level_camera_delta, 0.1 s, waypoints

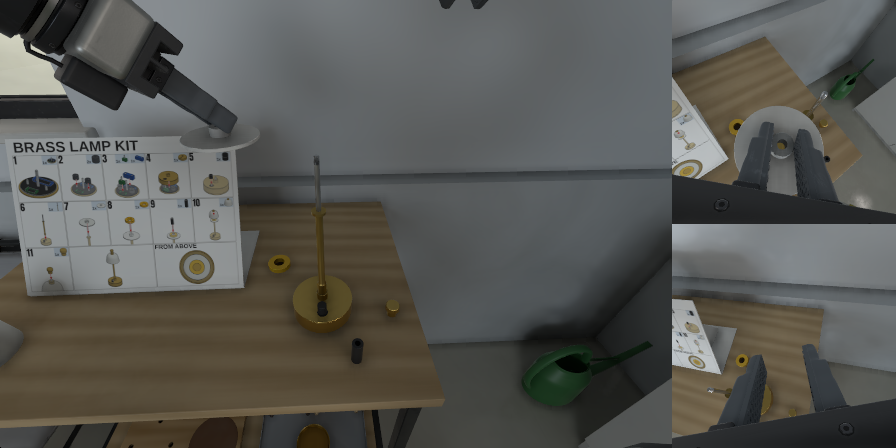R 137 -23 384, -29 71 65, 91 0 41, 34. L -128 84 310, 48 71 52, 73 0 -68, 20. Base. Head -24 36. Camera 1248, 0 59 81, 100 0 0

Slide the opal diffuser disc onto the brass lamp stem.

R500500500499500499500 L558510518501499500491 B500500500 E500504
